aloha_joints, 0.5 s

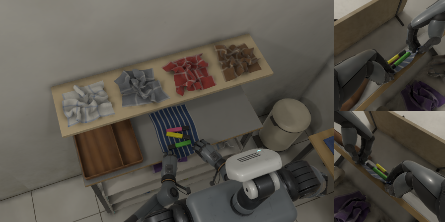R joints -4 40 -54 85 -111 -37 146, 436 -88 8, 66 23 -72, 68 24 70, 4, tips 18 40 121, 25 59 123, 6 61 123, -14 60 121. L joints 6 39 -67 88 -88 -41 128, 437 40 12, 59 -22 -78, -73 28 -63, 0, tips 17 -38 124, 24 -51 125, 6 -50 124, -13 -48 121. Torso joints 706. Base. Camera -73 291 1501, 44 -19 -88, -34 -94 3
[0.097, 0.688, -1.176, 1.531, -1.534, -0.709, 2.239, 0.00, 0.017, -0.038, 0.124, 0.024, -0.051, 0.125, 0.006, -0.050, 0.124, -0.013, -0.048, 0.121, -0.062, 0.704, -0.945, 1.491, -1.937, -0.644, 2.553, 0.04, 0.018, 0.040, 0.121, 0.025, 0.059, 0.123, 0.006, 0.061, 0.123, -0.014, 0.060, 0.121, 0.706, 0.000, 0.000, 0.000]

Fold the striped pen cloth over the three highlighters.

[0.099, 0.686, -1.177, 1.526, -1.534, -0.708, 2.242, 0.00, 0.018, -0.046, 0.121, 0.024, -0.045, 0.123, 0.006, -0.048, 0.124, -0.013, -0.048, 0.121, -0.078, 0.714, -0.932, 1.522, -1.909, -0.616, 2.520, 0.04, 0.018, 0.040, 0.121, 0.025, 0.059, 0.124, 0.006, 0.061, 0.123, -0.014, 0.058, 0.121, 0.706, 0.000, 0.000, 0.000]
